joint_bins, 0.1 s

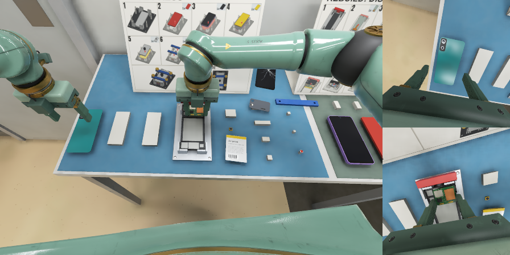R joints 87 21 -95 94 -131 98 -128, 472 -58 867, 0 0 -100, -13 -99 0, 48. L joints 92 60 -95 108 113 -97 71, 464 299 903, 1 0 -100, -13 -99 0, 82. Torso joints 305. Base. Camera 146 -7 1325, 51 -5 -86, -11 -99 0

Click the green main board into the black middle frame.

127 129 129 128 128 127 128 144 128 128 128 128 128 128 128 191 128 128 128 128
